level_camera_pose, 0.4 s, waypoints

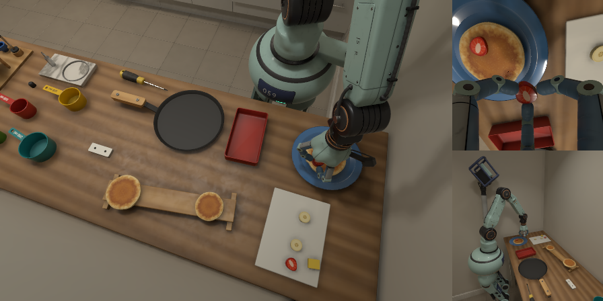R 237 640 236, 0 100 0, -85 -1 -52, 28, tips 0 -21 132, 19 11 132, -19 11 132. Base. Camera 723, -3 92 40, 100 4 0
R559660309500600500415499448028t500500500i500500500m500500500 B500500500

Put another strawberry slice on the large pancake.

R569663326500600499414499448026i499500500
